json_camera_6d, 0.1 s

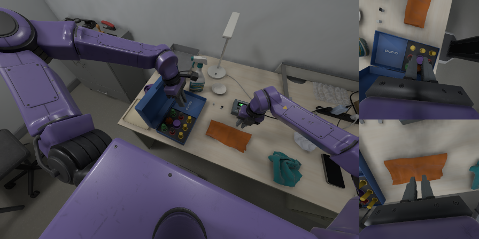R 313 25 616, 0 47 88, 93 33 -18, 16. L 14 -80 558, 31 56 77, -38 82 -44, 16. Base. Head 25 62. Camera 698, 0 -47 -88
{"right": {"position": [0.313, 0.025, 0.616], "rotation": [0.377, -0.816, 0.439, 0.926, 0.330, -0.181], "gripper": 0.016}, "left": {"position": [0.014, -0.080, 0.558], "rotation": [0.870, 0.154, -0.468, -0.379, 0.816, -0.436], "gripper": 0.016}, "base": [0.000, 0.000, 0.000], "head": [0.435, 1.082]}

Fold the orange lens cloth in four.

{"right": {"position": [0.313, 0.025, 0.623], "rotation": [0.375, -0.817, 0.438, 0.927, 0.329, -0.180], "gripper": 0.016}, "left": {"position": [0.014, -0.080, 0.558], "rotation": [0.871, 0.154, -0.467, -0.379, 0.816, -0.437], "gripper": 0.016}, "base": [0.000, 0.000, 0.000], "head": [0.434, 1.082]}
